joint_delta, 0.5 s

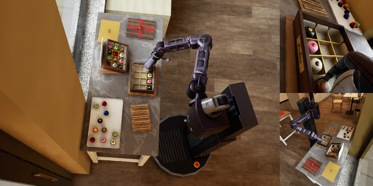R joints 89 120 -108 113 107 -49 -49, 239 -449 858, -9 -5 -99, 86 50 -10, 14, tips 13 21 104, 13 58 105, 5 37 57, -9 34 52, -18 34 47. Torso joints 626. Base. Camera 610 319 2683, -14 -32 -94, -98 20 8

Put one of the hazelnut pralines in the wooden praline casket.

R500497487498497513497502t500499500i500501500m500500500r500500500l500500500 B500500500
